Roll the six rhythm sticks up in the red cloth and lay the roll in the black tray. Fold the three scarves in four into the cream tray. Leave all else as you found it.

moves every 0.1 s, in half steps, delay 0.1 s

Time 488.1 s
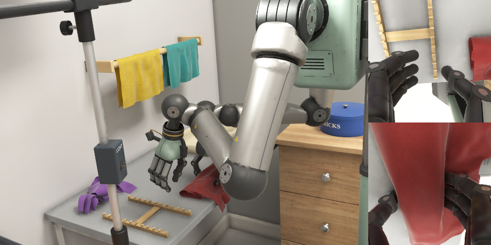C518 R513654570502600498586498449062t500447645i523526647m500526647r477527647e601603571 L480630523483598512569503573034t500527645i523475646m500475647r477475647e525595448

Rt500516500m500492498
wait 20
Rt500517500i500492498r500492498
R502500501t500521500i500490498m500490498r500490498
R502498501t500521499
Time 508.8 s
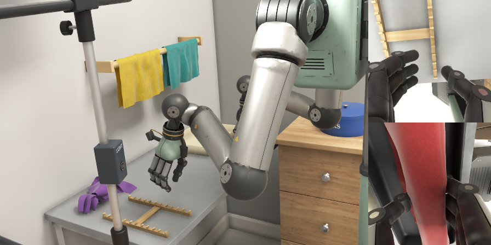C518 R555648634500600500583500445014t500473644i523505646m500505646r477505645e608604565 L480630523483598511569504573034t500527645i523475646m500475647r477475647e525595448

hold
hold
hold
hold
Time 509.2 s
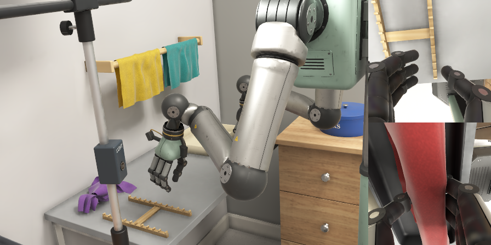C518 R555648634500600500583500445014t500473644i523505646m500505646r477505645e608604565 L480630523483598511569504573034t500527645i523475646m500475647r477475647e525595448

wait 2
R500498500t500510498i500498499m500497499r500498499
R499498502t500501500i500513501m500513501r500513501
R498498503t500491501i500528501m500527501r500528501
R498498503t500487501i500524500r500524501
R496498502t500485501i500519500m500520500r500519500
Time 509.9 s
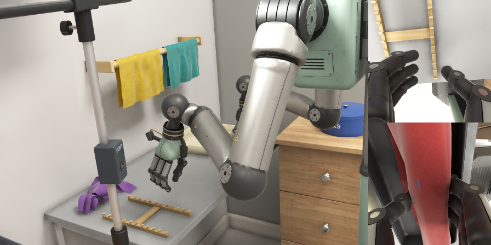C518 R555648634500600500583500445026t500472644i523517647m500516647r477516647e607604566 L480630523483598511569504573034t500527645i523475646m500475647r477475647e525595448

R496498502t500492500i500513499m500513499r500512499
R498496503i500507500r500507500
R498498503m500504500r500504500
R498498503m500501500
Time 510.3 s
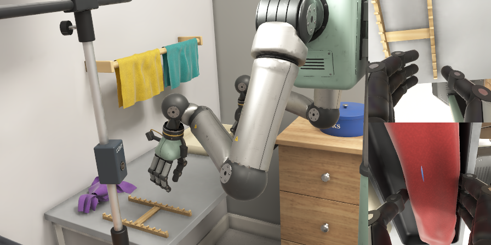C518 R554648635500600500583500445059t500460645i523537647m500537647r477536646e607604567 L480630523483598511569504573034t500527645i523475646m500475647r477475647e525595448

R498498503t500501500
R497498500
R497498500
R498498503
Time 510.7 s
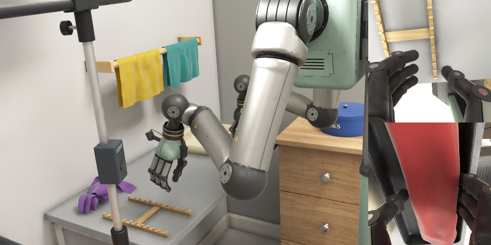C518 R553648636500600500583500445061t500460645i523538647m500538647r477538647e606604567 L480630523483598511569504573034t500527645i523475646m500475647r477475647e525595448

R498498503
R496498502
R496498502
R496496502
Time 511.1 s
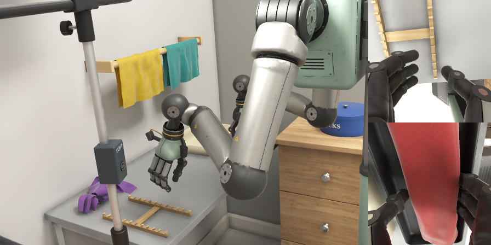C518 R552648636500600500583500445060t500460645i523538647m500538647r477538647e606604568 L480630523483598511569504573034t500527645i523475646m500475647r477475647e525595448

R496496502
R496498502
R498500503
R499498502
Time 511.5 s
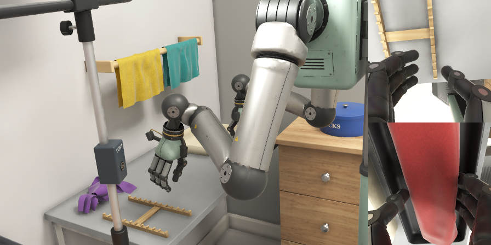C518 R551648637500600500583500445060t500460645i523538647m500538647r477538647e605603569 L480630523483598511569504573034t500527645i523475646m500475647r477475647e525595448

R499498502
R496498502
hold
R499498502
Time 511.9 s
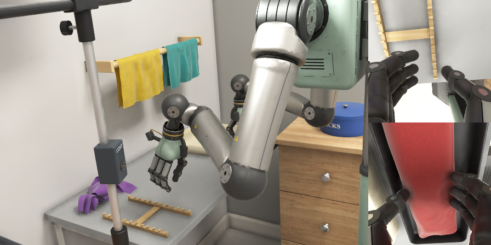C518 R550648638500600500583500445060t500460645i523538647m500538647r477538647e604603570 L480630523483598511569504573034t500527645i523475646m500475647r477475647e525595448

hold
hold
hold
hold
R503492500500502500500 L502498501500502500500t500502500i500498500m500498500r500498500
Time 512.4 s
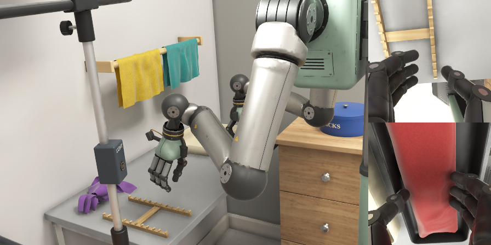C518 R550648638500600500583500445060t500460645i523538647m500538647r477538647e604603571 L480630523483598511569504573034t500527645i523475646m500475647r477475647e525595448

R500484500500504500500 L502496501500504503500t500505500i500494500m500494500r500495500
R499474502502506501500 L500496503500504503500t500509500i500491500m500491500r500492500
R498468499500506503500 L499496504500506503500t500511500i500489500m500489500r500489500
R495468497500506503500 L499494509501508506500t500509500
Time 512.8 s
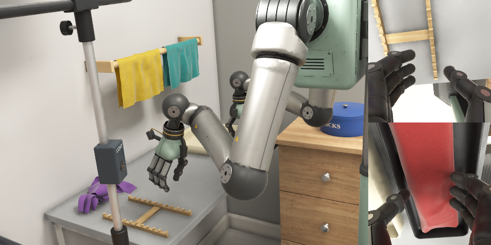C518 R549644638500600501581501442060t500460645i523538647m500538647r477538647e603603570 L480629524482598512570504571046t500532645i523469646m500469647r477469647e525595448

R489470495500506503500 L499492512500510507500
R483472490504506505500e501500498 L501492513499518509500
R476472486508506510500e510502492 L501492513498528513500
R472474480508504513500e513502492 L503492517498532516500m500499500
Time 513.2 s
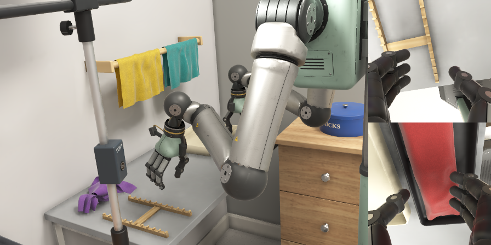C518 R545636636495600504578507438060t500460645i523538647m500538647r477538647e602603568 L479628527476596515580510559059t500539645i523463646m500463647r477463647e526596448

R469476478506504512500e510502492 L503490517497530518500
R466476479506504512500 L502490518496530517500
R465476477508504513500 L501490520497532515500
R465476477508504513500 L501490523497532515500
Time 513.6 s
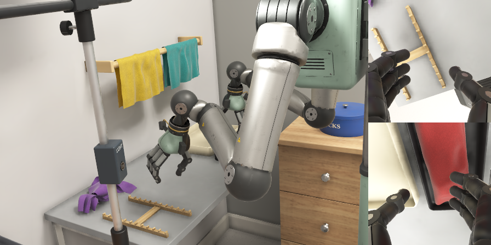C518 R537631631486599509575517436060t500460645i523538647m500538647r477538647e604603567 L479626531469593519590522539059t500539645i523463646m500462647r477462647e528597449

R467474481508504513500 L501490523497532518500
R470474484510502517500 L502486526498528520500
R472476485515500520500 L501484530497524525500
R473476486520498524500 L500484532498522528500
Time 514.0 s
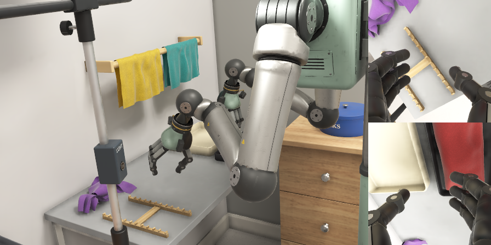C518 R530627628476596517572529437060t500460645i523538647m500538647r477538647e606604567 L478624536462589524592534520059t500539645i523463646m500462647r477462647e530598450

R475476487520496527500 L499484533499520529500
R473476486520496527500 L501482537499520529500
R472476488519496525500 L501482537499522529500
R474478489517496524500 L501484533499520526500
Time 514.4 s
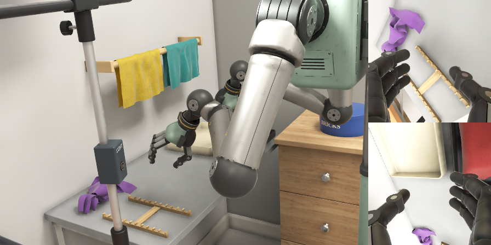C518 R523621625459586530566551445060t500460645i523538647m500538647r477538647e621605575 L477621544447580530584554506059t500539645i523463646m500462647r477462647e519592446

R475480487515496523500 L505486531498518523500
R476482488515496520500e547436663 L503488527498516520500e423450526
R480484491512496518500e524426647 L504490522500514517500e448468532
R480484486510494517500e495420629 L507492517500512514500
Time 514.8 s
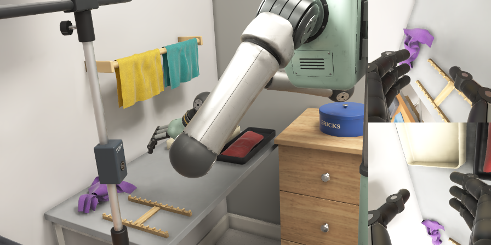C518 R517618622445575538558567453060t500460645i523538647m500538647r477538647e635595609 L477618550439570536574567494059t500539645i523463646m500462647r477462647e499580448

R485486487511496515500e477416613 L502490514498512516500
R485488490511498515500 L500490517498512516500
R487490494511498512500 L500490517498512516500e480488528
R489490495511498512500e450460540 L500488517498512516500e489496522
